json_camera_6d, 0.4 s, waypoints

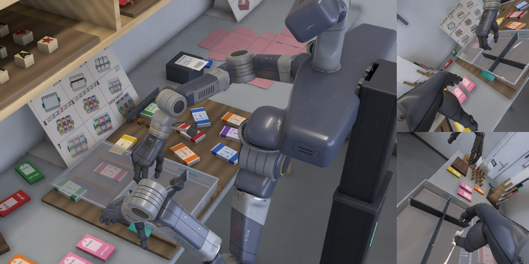R -139 139 1594, -1 79 62, -64 47 -61, 32, tips 15 23 124, 24 71 125, 6 70 125, -10 40 66, -21 39 59. L -169 243 1333, 0 78 62, 64 48 -60, 96, tips 15 12 123, 21 -106 124, 4 -106 125, -13 -107 122, -28 -104 102. Base. Camera 1188, 0 -79 -62
{"right": {"position": [-0.139, 0.139, 1.594], "rotation": [0.771, 0.398, -0.497, -0.636, 0.471, -0.611], "gripper": 0.032, "thumb": [0.015, 0.023, 0.124], "index": [0.024, 0.071, 0.125], "middle": [0.006, 0.070, 0.125], "ring": [-0.010, 0.040, 0.066], "little": [-0.021, 0.039, 0.059]}, "left": {"position": [-0.169, 0.243, 1.333], "rotation": [0.764, -0.399, 0.507, 0.645, 0.476, -0.598], "gripper": 0.096, "thumb": [0.015, 0.012, 0.123], "index": [0.021, -0.106, 0.124], "middle": [0.004, -0.106, 0.125], "ring": [-0.013, -0.107, 0.122], "little": [-0.028, -0.104, 0.102]}, "base": [0.000, 0.000, 0.000]}

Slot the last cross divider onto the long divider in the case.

{"right": {"position": [-0.156, 0.046, 1.711], "rotation": [0.432, 0.558, -0.708, -0.902, 0.260, -0.345], "gripper": 0.032, "thumb": [0.015, 0.023, 0.124], "index": [0.024, 0.071, 0.125], "middle": [0.007, 0.070, 0.125], "ring": [-0.010, 0.040, 0.065], "little": [-0.021, 0.039, 0.059]}, "left": {"position": [-0.169, 0.243, 1.334], "rotation": [0.765, -0.398, 0.507, 0.644, 0.476, -0.599], "gripper": 0.096, "thumb": [0.015, 0.012, 0.123], "index": [0.021, -0.106, 0.124], "middle": [0.004, -0.106, 0.125], "ring": [-0.013, -0.107, 0.122], "little": [-0.028, -0.104, 0.102]}, "base": [0.000, 0.000, 0.000]}
